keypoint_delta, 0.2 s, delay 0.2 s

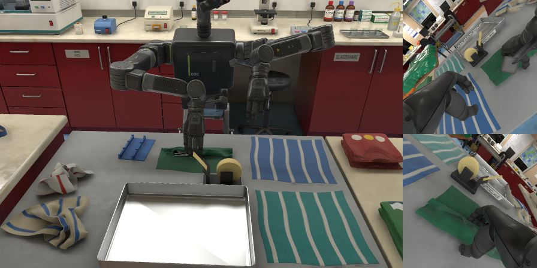R -11 703 1083, 0 100 0, -6 0 -100, 61, tips 15 9 124, 21 85 125, 4 85 126, -12 85 122, -27 87 110. L 186 584 1129, 0 100 0, 19 0 98, 34, tips 15 -22 124, 24 -71 126, 6 -71 125, -10 -40 66, -21 -39 59. Base. Camera 1520, 0 51 86, 100 0 0

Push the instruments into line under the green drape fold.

R500500498500501486502500509t501507500i500496500m500497499r500494500l500495500 L500500500501500504499500495t500500500i500501500m500500500r500500500l500500500 B500500500
